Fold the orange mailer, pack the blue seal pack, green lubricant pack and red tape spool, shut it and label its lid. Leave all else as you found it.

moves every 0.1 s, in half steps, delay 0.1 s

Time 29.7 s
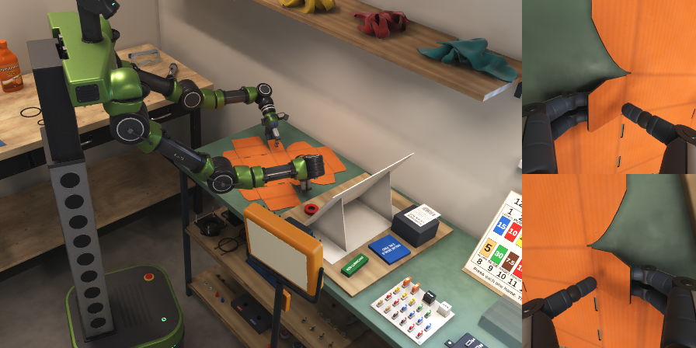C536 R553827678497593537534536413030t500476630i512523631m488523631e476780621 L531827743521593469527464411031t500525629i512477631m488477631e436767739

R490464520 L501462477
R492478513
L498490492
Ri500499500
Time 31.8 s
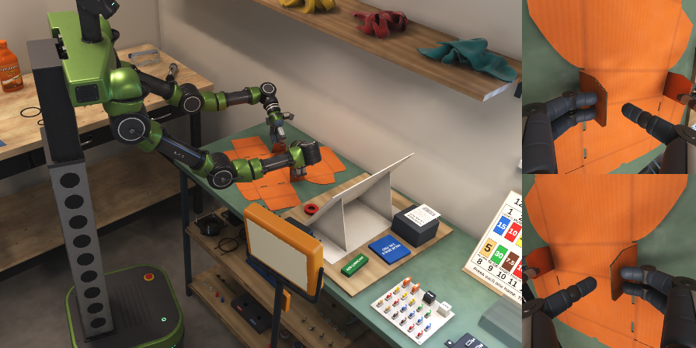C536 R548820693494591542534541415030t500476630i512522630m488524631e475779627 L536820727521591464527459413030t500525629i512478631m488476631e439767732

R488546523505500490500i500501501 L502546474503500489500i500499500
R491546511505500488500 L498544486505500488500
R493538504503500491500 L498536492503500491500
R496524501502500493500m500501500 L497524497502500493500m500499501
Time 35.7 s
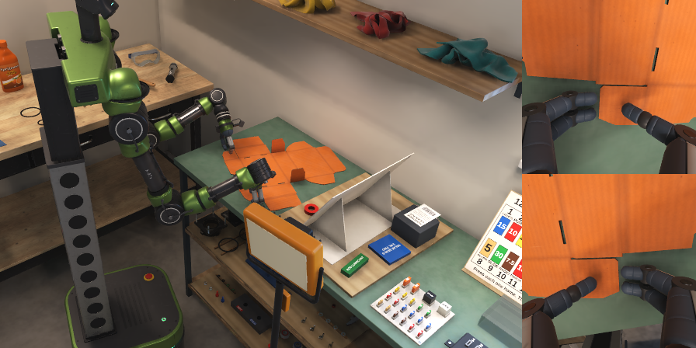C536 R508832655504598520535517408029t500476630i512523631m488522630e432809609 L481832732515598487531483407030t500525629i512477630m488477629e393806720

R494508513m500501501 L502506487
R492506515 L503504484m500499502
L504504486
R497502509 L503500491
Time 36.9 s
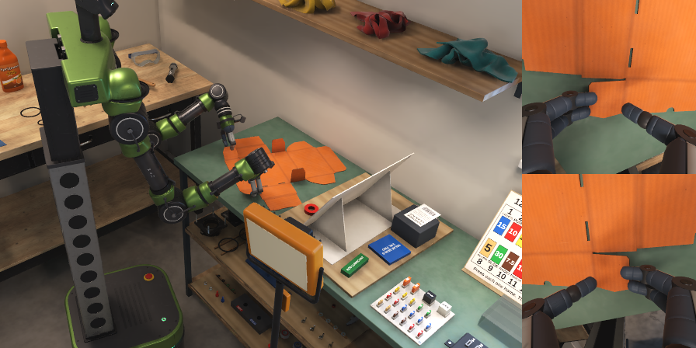C536 R506821661503597523535520409034t500476630i512522630m488532634e435808611 L483821727517597484530480407035t500525629i512477631m488468634e396805720

R486472530526498508500m500484495 L509474470474502492500m500516494
R486480530526498510500m500483496 L508482468474502492500m500516495
R485488530525498511500m500486498 L508488466474502492500m500513497
R485494530521498508500i500501501m500491500 L508494466479502492500i500498502m500509500
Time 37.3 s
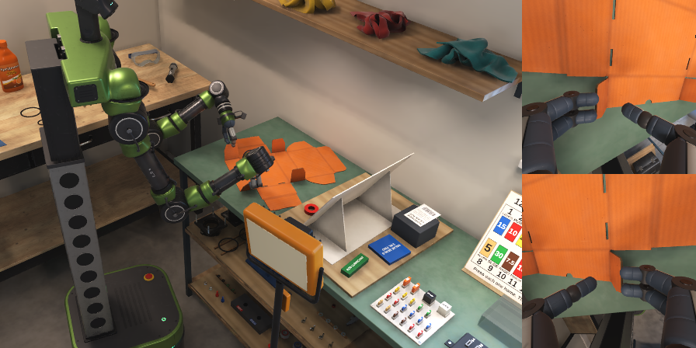C536 R505816665498594535535534413026t500476630i512522630m488516626e436807611 L484816722521594471528466410026t500525629i512480629m488482626e397805720

R483502533518500505500i500501501m500498502 L507502464483502493500i500496502m500504501
R483510537513500500500m500503504 L509510461489500493500i500495503m500500503
R479518545508500499500m500507505 L512518452494500494500m500496505
R477524554m500509506 L516524444i500499500m500491506
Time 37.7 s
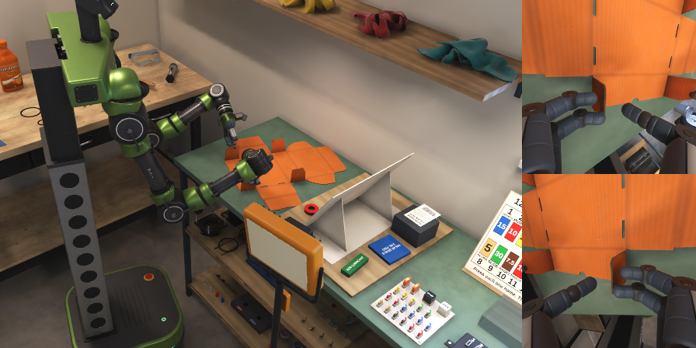C536 R502818671496590542535541416026t500476630i512523631m488515629e434808611 L486817716524591465526459412026t500525629i512477631m488486628e395806719

R479526553m500507503 L518528444m500492504
R482532548m500506502 L515534449i500501500m500493503
R484542535501500497500m500505501 L511542463499500498500m500494502
R489548525503500495500 L505548475501500496500
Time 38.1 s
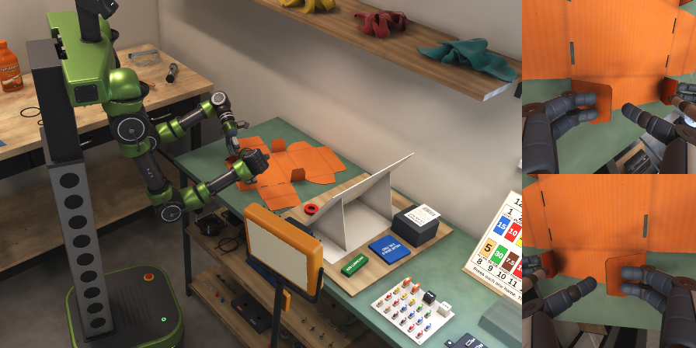C536 R499822679496590543535542416029t500476630i512523631m488523631e431809612 L489823708524590464525458413030t500525629i512477631m488478632e394807716

R494546513 L500546487502500493500
R495538504503500495500 L498538494m500498500
R496524501 L499524498m500498500
R497514499501500497500
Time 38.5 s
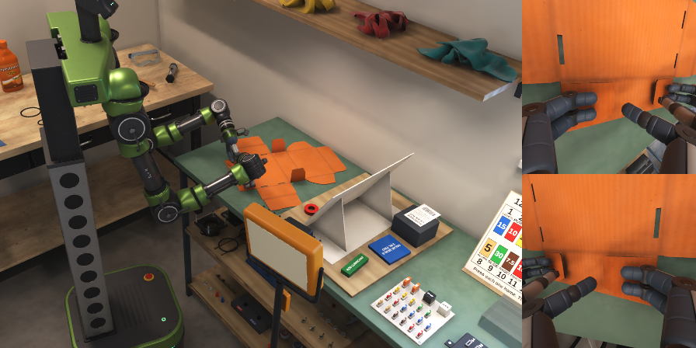C536 R499828681499590544537541417029t500476630i512523631m488522629e428810612 L490828707527590465524459412030t500525629i512477631m488478629e391808714

hold
Rm500504503 Lm500496503
hold
Rm500506504 L499510496497500499500m500495504
R497494499500502494500t500501500m500503502 L498494501504498494500t500495501i500505500m500502503
R498468494496504480500t500505498i500497499m500499501 L496468506517498486500t500495500m500502502
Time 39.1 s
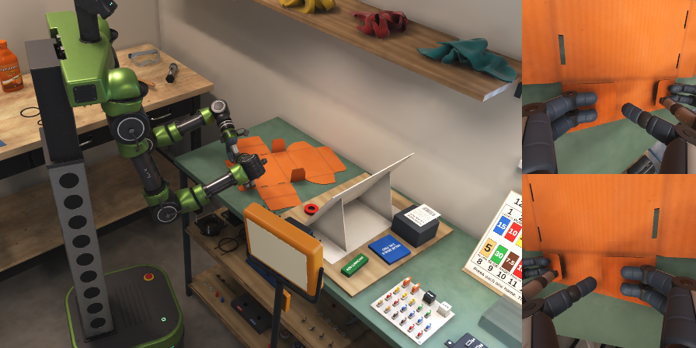C536 R499828681500590543537540416028t500476630i512523631m488521629e428810612 L490828707527590466524460412029t500524629i512477631m488479629e391808714

R504454480490506461500t500509495i500493497m500496499 L491454518532494477500t500495500i500505500m500503502
R510454461484510444500t500514492i500489495m500490496 L482452535548490466500t500495500i500505500m500505500
R512472448482516432500t500511495i500491497m500491497 L477470547556484459500t500495500i500505500m500505500
R516488444484520425500i500494498 L477488554560480451500t500499500i500505500m500505500
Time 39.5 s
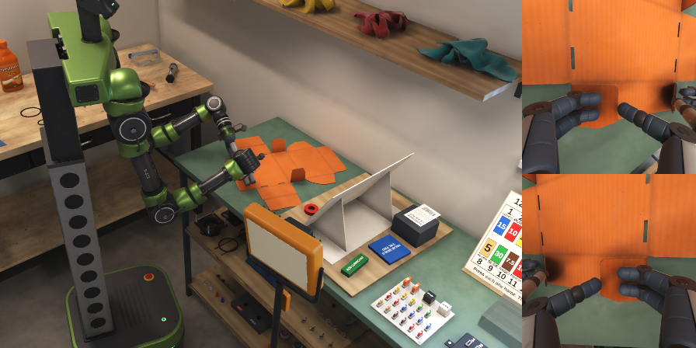C536 R501823677521590538541527413012t500485625i512515627m488515627e421811609 L489823711540590484523473406018t500519630i512484631m488483631e384810711

R519506450487522422500t500506498i500498500 L485504551559478447500t500499499i500504500m500505500
R525520460490522425500t500507498i500499500 L496518546554478447500t500492497i500502499m500502499
R523530474493518439500t500503501i500501501m500501501 L504526537542482455500t500489496
R518534484494512462500t500502503i500499501m500499501 L505532528527488472500i500500499
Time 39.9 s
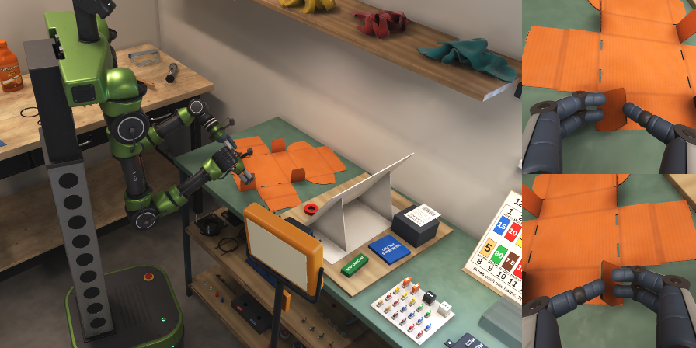C536 R504819670560575528536505407004t500490621i512511626m488511626e404812602 L487819718565574516530495405018t500523630i512488630m488488630e367812706

Rt500502502i500497501m500498501 L509512514514494485500
Rt500504500i500494499m500497500 L502502506i500501500m500501500
R500502500500500500500t500505498i500493497m500496499 L501504502501498502500t500498500
R503506501497500509500t500506498i500493496m500496499 L504508501497500509500
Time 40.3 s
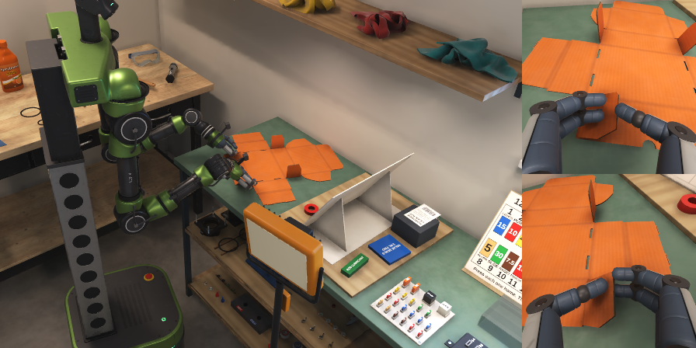C536 R506823669570567524533500406003t500490625i512512629m488509627e401812600 L488822721570567525533500406011t500516628i512488630m488487630e364813705

R508510504494500521500t500506497i500492496 L509512503492500521500
R510508505490500533500t500507497i500490495m500496499 L512510505488500533500
R517504507484500543500t500507497i500489495 L517506507483500544500
R521502508481500552500t500507497i500488493m500495498 L520502510481500552500
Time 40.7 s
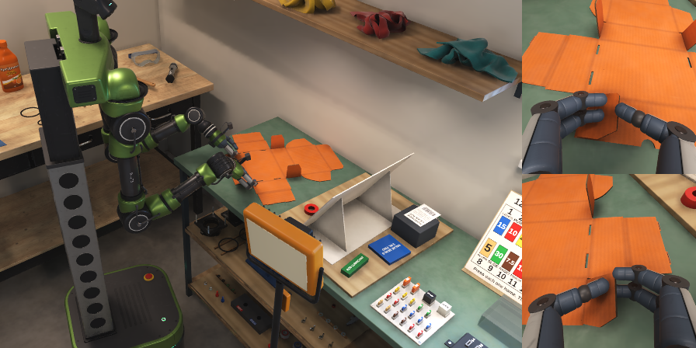C536 R507823669562575522533501406001t500492624i512513630m488509628e409812604 L489824720562575522533500406011t500516628i512489630m488487630e373812707

R526500510479500557500t500507497i500487493m500494498 L523500513481500557500t500497499
R530500514477500560500t500507497i500486492m500493497 L528500516479500559500t500496499
R534502514479500557500 L531500517479498559500i500501499m500501500
R535500512479500553500t500507498i500495499m500489494 L531500519481498557500t500495498
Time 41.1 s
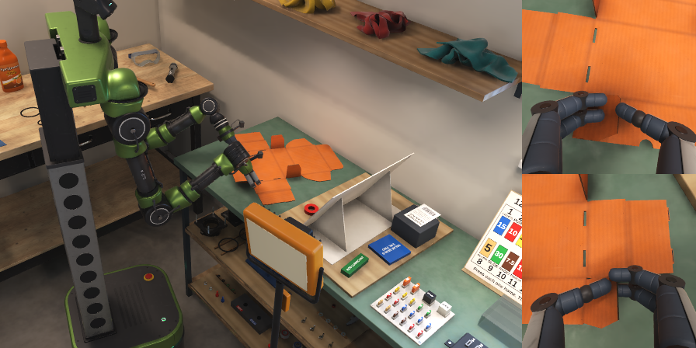C536 R510824670535593513533501406000t500495622i512503625m488510629e429809614 L492824721537592512533500405012t500517629i512489630m488488629e393807712

R535502512482500548500 L531504519483498552500t500494498m500502500
R535504512483500544500m500488494 L531508519485500545500t500493497i500501499m500502500
R535506512485500538500t500507497i500496498 L531512517487500538500i500502499m500502500
R535510512487500532500t500508496i500495498 L529518518490500533500t500492496
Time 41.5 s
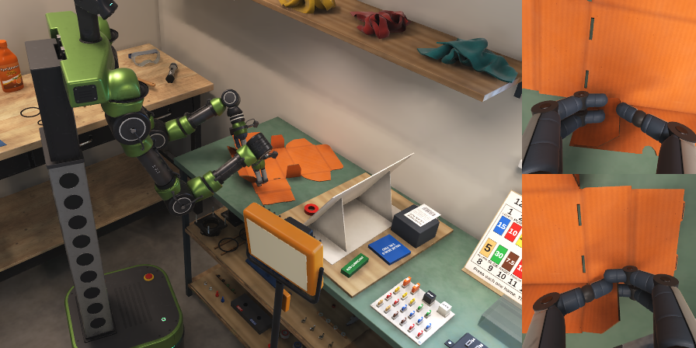C536 R515824672510599504534500406000t500495624i512503626m488508629e445803621 L497824723510599503533500406011t500518629i512490629m488489628e410799718

R533516510490500526500m500489494 L526522517492498528500t500491496m500502500
R528520508492500521500 L521526514493498523500t500491496i500502499
R525522505493500517500t500510495i500495498m500489494 L516530512494498519500t500491496m500503500
R522524503495500512500 L512534511
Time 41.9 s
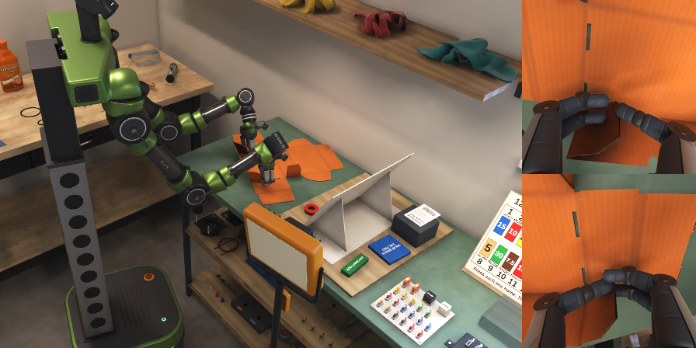C536 R519827674495600498534500406000t500495625i512502627m488507629e454797625 L502826725495600498533500406007t500514628i512492628m488490628e419793721

R514524504 L513524506498500507500t500494497i500503499m500504499
Lt500495499i500504499m500504499
Rt500510494i500494497m500487493 Lt500496499i500504499m500504499
R499506498 Lt500496499i500504499m500505499
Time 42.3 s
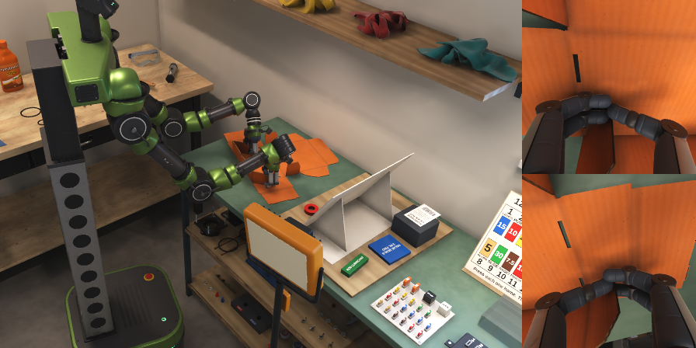C536 R522830675490599497534500406000t500496625i512502627m488507630e456795625 L504831727490599497533500406000t500505624i512495627m488494627e421790721

Lt500496499i500505500m500505499
R500500500 Lt500495498i500505499m500505498
Lt500495498i500506498m500505498
Lt500494497i500506497m500506497
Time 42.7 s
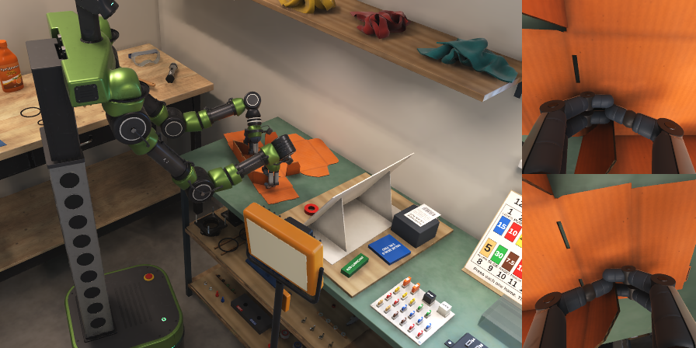C536 R522830675490599497534500406000t500496625i512501628m488507630e457795626 L504831726490599497533500406000t500504624i512497628m488496628e421790721

R497500499 Lt500493496i500507497m500506497
Lt500493496m500507497
Lm500506497
Lt500497499i500503499m500503499
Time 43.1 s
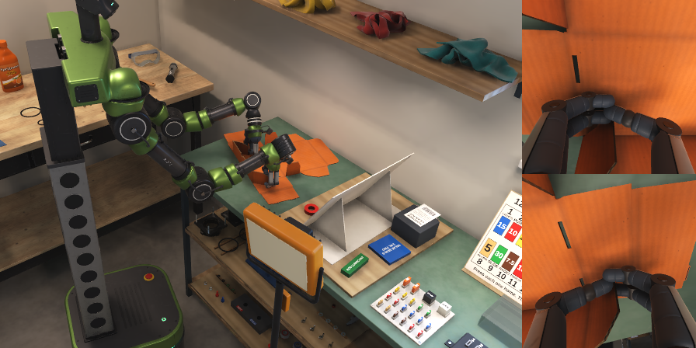C536 R522830675491599497534500406000t500496626i512501628m488507630e456795625 L504831726490599497533500406000t500503625i512498628m488498628e421791721

Lt500500501i500501500m500501500
Lt500502501i500499501m500499501
Lt500508502i500492501m500492501
Lt500514503i500486502m500487502
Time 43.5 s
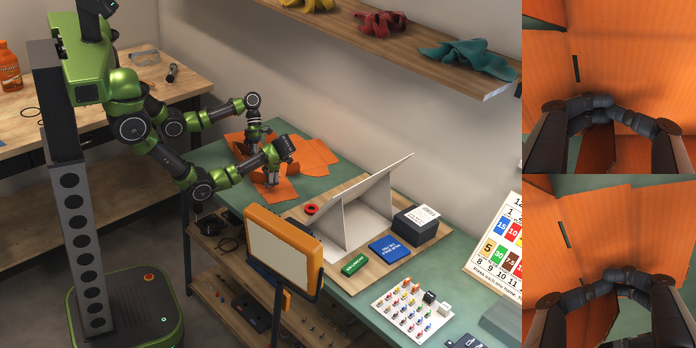C536 R522830675491600497534500406000t500496626i512501628m488507630e456795625 L504831726490599497533500406000t500505626i512497629m488496629e421791721

Lt500513503i500486502m500487502
Li500489501m500492501
Li500493500
Lt500501500i500495500
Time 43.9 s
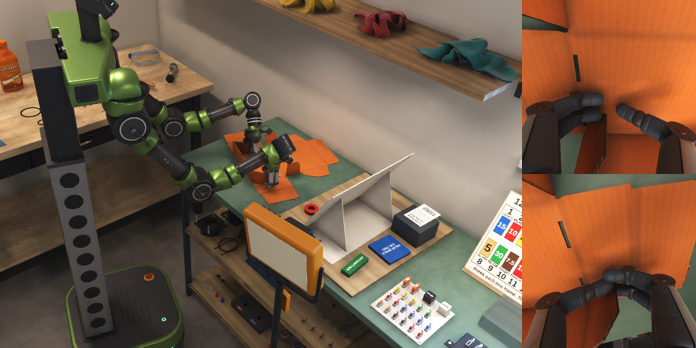C536 R522830675491600497534500406000t500496626i512501628m488507630e456795626 L504831726490599497533501406018t500518629i512483631m488483631e421790721

Lt500499500i500500501
L491494505501498497500i500501500
L481490512502496493500t500497499i500502499m500503499
L470484518503496489500t500501500i500502500m500501500
